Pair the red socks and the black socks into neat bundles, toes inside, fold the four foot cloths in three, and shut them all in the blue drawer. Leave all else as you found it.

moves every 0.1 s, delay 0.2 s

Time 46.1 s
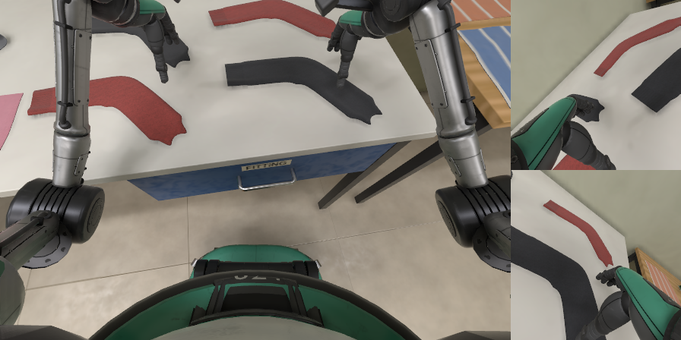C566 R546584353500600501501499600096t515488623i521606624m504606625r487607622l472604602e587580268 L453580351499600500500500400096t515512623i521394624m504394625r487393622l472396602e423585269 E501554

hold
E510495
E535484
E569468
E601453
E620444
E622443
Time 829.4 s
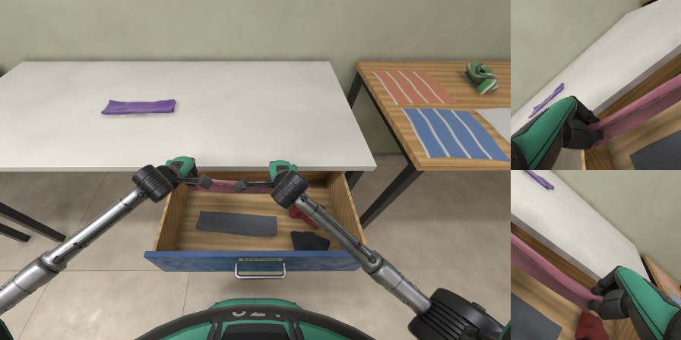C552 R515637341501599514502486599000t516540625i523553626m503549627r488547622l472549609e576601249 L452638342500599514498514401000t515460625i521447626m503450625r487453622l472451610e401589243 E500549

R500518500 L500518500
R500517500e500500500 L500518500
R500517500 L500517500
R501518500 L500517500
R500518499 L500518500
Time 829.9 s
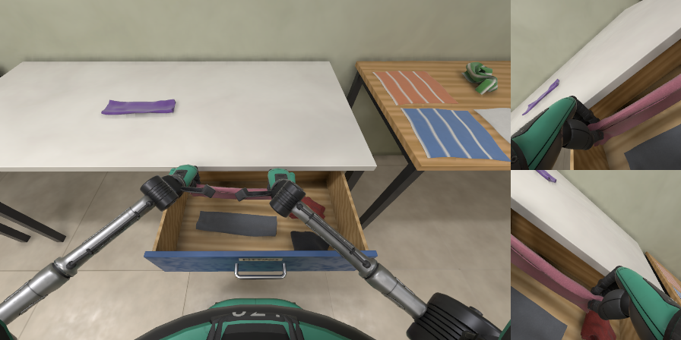C552 R515646341501599514502486599000t516540625i523553626m503549627r488547622l472549609e575601248 L452648343500599514498514401000t515460625i521447626m503450625r487453622l472451610e403591243 E500549

R500517499 L500518499
R500517499 L500518499
R500518499 L500517500
R500517500 L500517500
R500517500 L500516499
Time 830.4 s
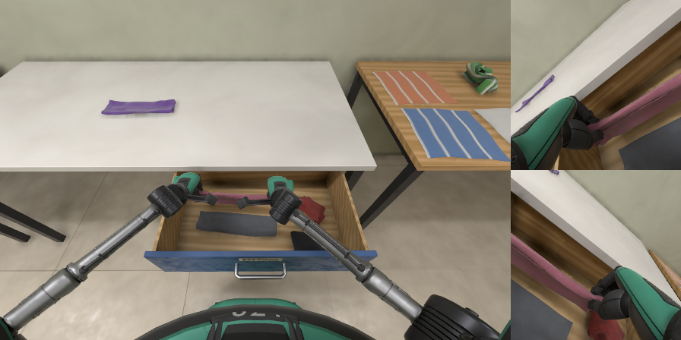C552 R515657341501599514502486599000t516540625i523553626m503549627r488547622l472549609e573602247 L452658343500599514498514401000t515460625i521447626m503450625r487453622l472451610e407593242 E500549

R500516499 L500516499
R501516497 L500516498
R501515497 L500515497
R500514496 L500514495e502501499
R500513494 L500513494
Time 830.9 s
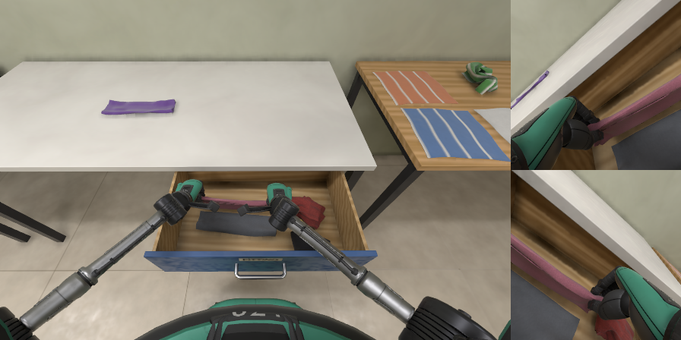C552 R515665340501599514502486599000t516540625i523553626m503549627r488547622l472549609e571602247 L452666342500599514498514401000t515460625i521447626m503450625r487453622l472451610e410596242 E500549

R500511492 L500512493
R501510490 L501511491
R501509490e503500496 L500509490
R501508491 L500508490
R501506492 L500507491
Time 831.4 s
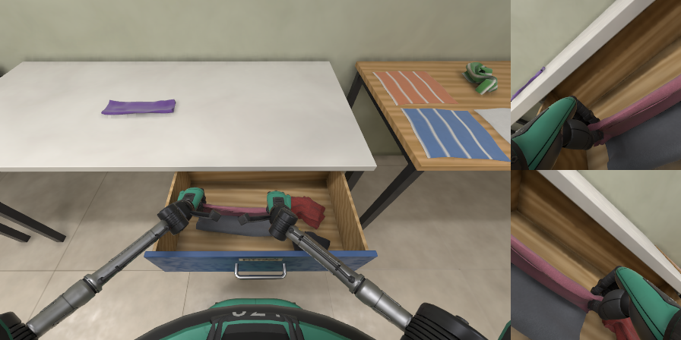C552 R515671336501599514502486599000t516540625i523553626m503549627r488547622l472549609e571603244 L452672338500599514498514401000t515460625i521447626m503450625r487453622l472451610e411597239 E500549

R500506491 L500506491
R500506491 L500505492
R500505492 L500504493
R501504493 L500504493
R500503494 L500503494
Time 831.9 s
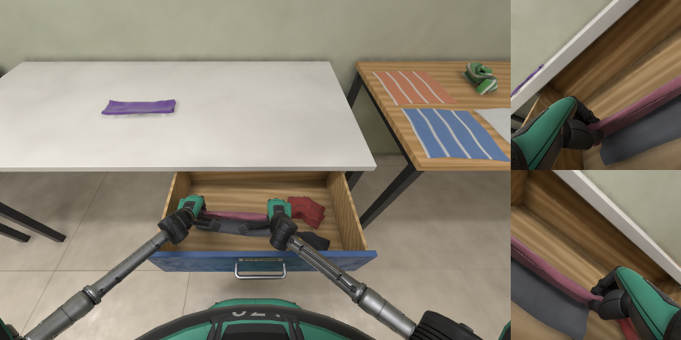C552 R516675332501599514502486599000t516540625i523553626m503549627r488547622l472549609e571603242 L452676333500599514498514401000t515460625i521447626m503450625r487453622l472451610e412597236 E500549

R500501496 L500502496
hold
hold
hold
hold
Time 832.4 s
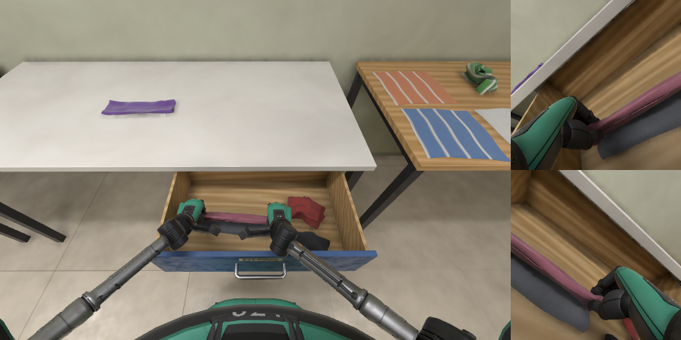C552 R516676330501599514502486599000t516540625i523553626m503549627r488547622l472549609e572603240 L452677332500599514498514401000t515460625i521447626m503450625r487453622l472451610e412597235 E500549

hold
L501499500
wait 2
R500500500
hold
Rt505540477m502487492 Lt506460478m502510495
R500500499499500500500t503527487i497488494m501496496r499507501l498507502 L500500499t504473487i498514494m501501498r499492501l499494501
R500499498t500499498i499509500m500511499r499519501l498519502 L500500497499500500500t501501498i500493500m500484501r499481501l498480501
R501499497499500500500t499477500i499522499m500525499r499528500l500526501 L500499497t500523500i500480500m501473502r499474500l499473500
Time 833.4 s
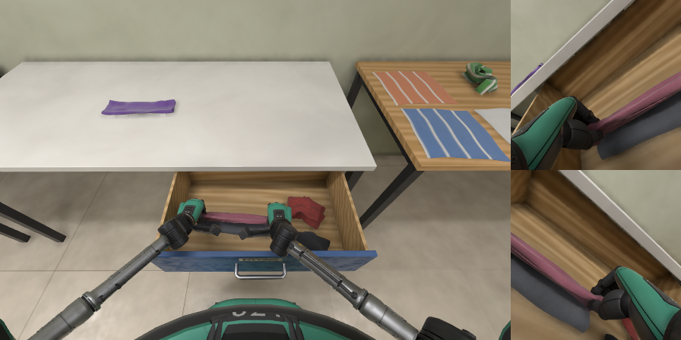C552 R516676330501599513502487599000t515541624i521555626m504551626r487551622l471553610e572603240 L453677331500599514498514401000t514459625i520446627m503449625r487449622l472447610e412597235 E500549

R501499496t499472500m501525500r500521499 L500499497498501500500t501527500i501477498m501477500r500482499l501478499
R500499497498501500500t500478500i500517499m501517499r501511499 L500499497m501486499r501491499
R500500497t500492500i500506500r501505499l501506499 L500499497499500500500t500508499i500493499m501496499r501494499l501495499
R500499498499500500500t500499500m500501500l501504499 L500499497t500501500r501495500l501498499
R500499497499499500500 L500499498499500500500
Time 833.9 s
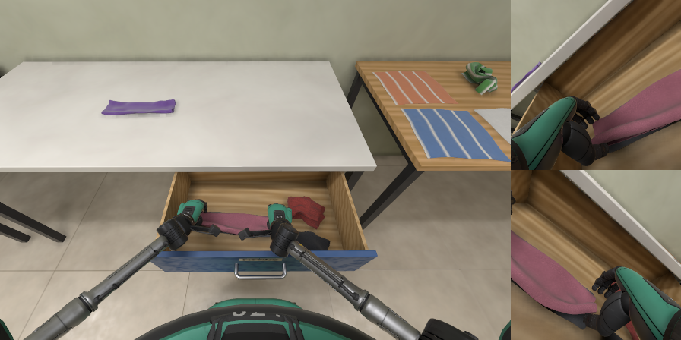C552 R516676328501599511503489599048t515515624i521578625m504578625r488577621l472578610e572603240 L453677330500599511497511401047t515485624i521422625m504422625r487424622l472420610e411597234 E500549

R500499497 L500499497498500500500
R500500497498500500500 L500499497
R500499497 L500499497499500500500
R500499497 L500499498499500500500
R501500497499500500500 L500499498499500500500
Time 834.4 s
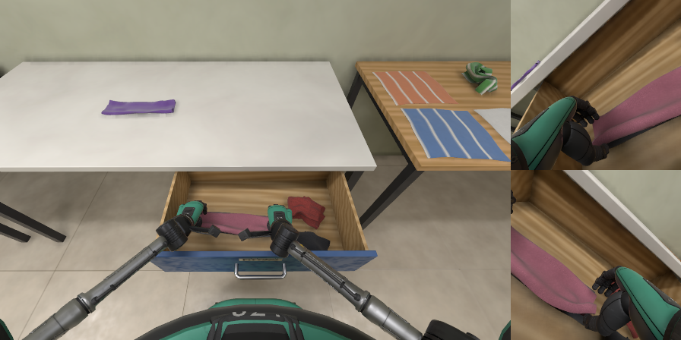C552 R516675327501600509502491600047t515516624i521577625m504578625r488578621l472580609e573603239 L453676328500600509497509400047t515484624i521423625m504422625r488422622l473420609e410596234 E500549

R501500497 L500499497499500500500
R500499497498500500500 L500500497498500500500
R500499497 L500500497
hold
hold
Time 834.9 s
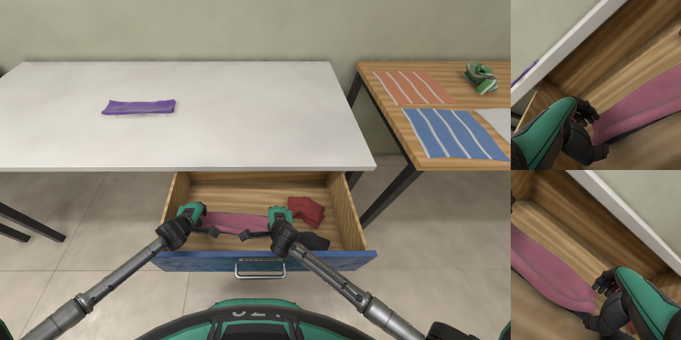C552 R516675325501600507502493600047t515516624i521577625m504578625r488578621l472580609e573603239 L453676327500600507497507400047t515484624i521423625m504422625r488422622l473420609e409596234 E500549

hold
R499493501499500500500 L501492501499500500500
R499485502498499500500 L500485502498499500500
R500478503497499500500 L500478503497499500500
R500475503496499500500 L500475504496499500500
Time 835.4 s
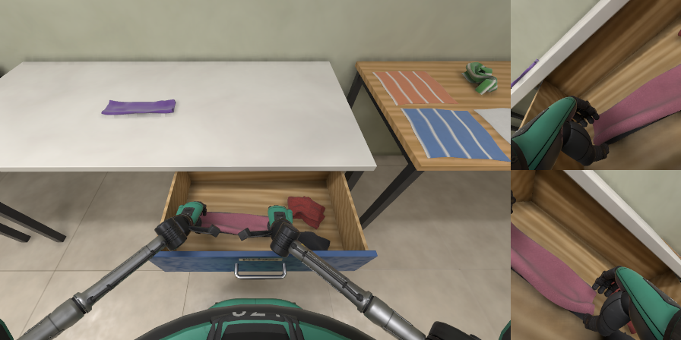C552 R516672325501600506502494600047t515516624i521577625m504578625r488578621l472580609e574603239 L453673327500600506498506400047t515484624i521423625m504423625r488422622l473420609e408595234 E500549

R501471504496499500500e509497509 L500471504496499500500
R501468505496499500500 L501468504496499500500
R502466506496499500500 L502465505496499500500e490492511
R503463506496499500500 L503463506496499500500
R504462506496499500500 L504462506496500500500
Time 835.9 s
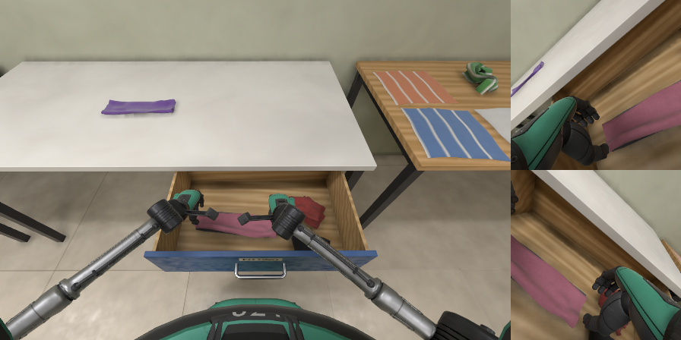C552 R516657327500600499500501600047t515516624i521577625m504578625r488578621l472580609e578601243 L453658329500600499500499400047t515484624i521423625m504423625r488422622l473420609e403592238 E500549

R505462507496499500500 L506462507496500500500
R507463509497500500500 L507463508496499500500
R509465510497500500500 L509464509497499500500
R512467511 L512466509498500500500
R515469513498499500500e508492516 L516469509498500500500
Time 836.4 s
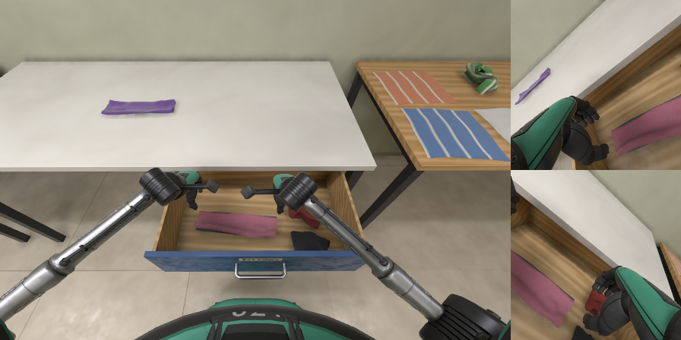C552 R519637331500600493499507600047t515516624i521577625m504578625r488578621l472580609e579600249 L456638332500600493501493400047t515484624i521423625m504423625r488422622l473420609e402590245 E500549

R518472514 L518471510
R519474515499500500500 L520473510499500500500
R519477514499500500500 L520477510499500500500
R518480512498500500500 L519480509499500500500
R516483511 L516483508499500500500
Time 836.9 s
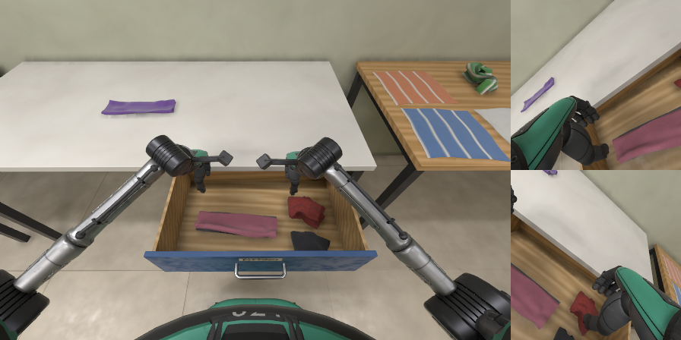C552 R528623338500600491498509600047t515516624i521577625m504578625r488578621l472580609e583596256 L465624338500600491502491400047t515484624i521423625m504423625r488422622l473420609e409591256 E500549

R514487509 L513486506
R508492506 L508492503
L503498501
hold
hold
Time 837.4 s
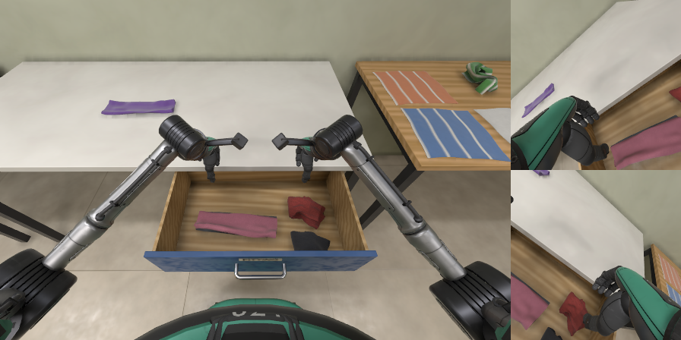C552 R534617342500599489498511599047t515516624i521577625m504578625r488578621l472580609e585594259 L471618340500599490502490401047t515484624i521423625m504423625r488422622l473420609e414591262 E500549

hold
B501504500
L500499500 B503513500
B505523500
B506532501
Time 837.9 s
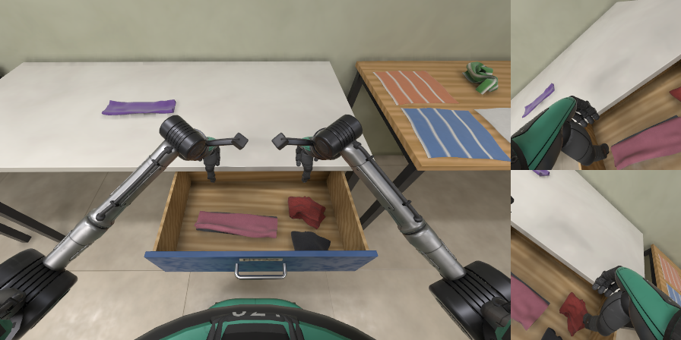C552 R533617342499599490498510599047t515516624i521577625m504578625r488578621l472580609e585594259 L470618340500600490502490401047t515484624i521423625m504423625r488422622l473420609e414591262 E500549

B508540501
B510548501
B511555501
B512561502
B513565502
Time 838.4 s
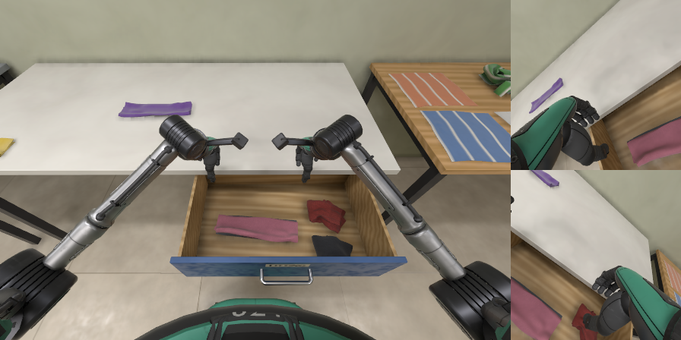C552 R533617342500599490498510599047t515516624i521577625m504578625r488578621l472580609e584594259 L471618340500599490502490401047t515484624i521423625m504423625r488422622l473420609e414591262 E500549

B514568501
B514570501
B515570502
B514569502
B514567501
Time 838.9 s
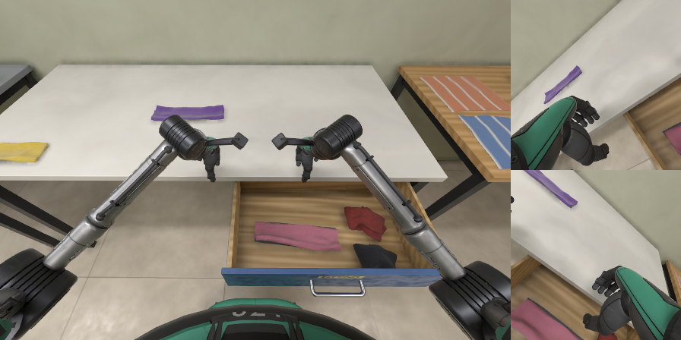C552 R534617342500599489498511599047t515516624i521577625m504578625r488578621l472580609e585594259 L471618340500599490502490401047t515484624i521423625m504423625r488422622l473420609e414591262 E500549

B513563501
B512558501
B510552501
B509544501
B507535501
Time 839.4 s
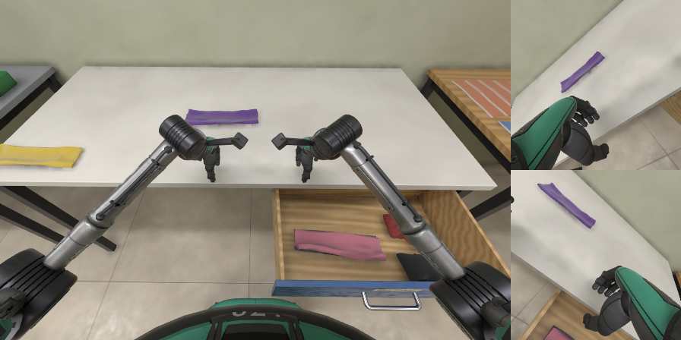C552 R534617342500599489498511599047t515516624i521577625m504578625r488578621l472580609e586594259 L471618340501599490502490401047t515484624i521423625m504423625r488422622l473420609e415591262 E500549

B505527501
B504518500
hold
hold
hold
